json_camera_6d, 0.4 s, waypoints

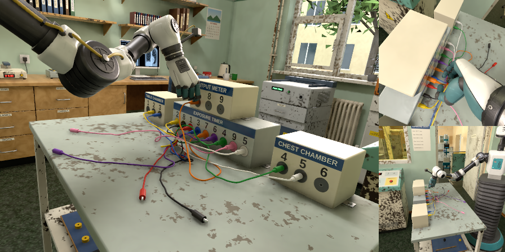R -2 -94 861, 1 69 73, 54 61 -58, 10, tips 17 29 107, 18 65 107, 7 43 74, -10 40 66, -22 39 60. Base. Camera 1109, 8 -96 -27
{"arm": {"position": [-0.002, -0.094, 0.861], "rotation": [0.841, -0.395, 0.369, 0.541, 0.609, -0.581], "gripper": 0.010, "thumb": [0.017, 0.029, 0.107], "index": [0.018, 0.065, 0.107], "middle": [0.007, 0.043, 0.074], "ring": [-0.010, 0.040, 0.066], "little": [-0.022, 0.039, 0.060]}, "base": [0.000, 0.000, 0.000]}

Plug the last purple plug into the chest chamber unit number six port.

{"arm": {"position": [-0.074, -0.084, 0.831], "rotation": [0.448, -0.590, 0.672, 0.892, 0.352, -0.286], "gripper": 0.011, "thumb": [0.017, 0.028, 0.106], "index": [0.017, 0.065, 0.108], "middle": [0.007, 0.043, 0.074], "ring": [-0.010, 0.040, 0.065], "little": [-0.021, 0.039, 0.060]}, "base": [0.000, 0.000, 0.000]}
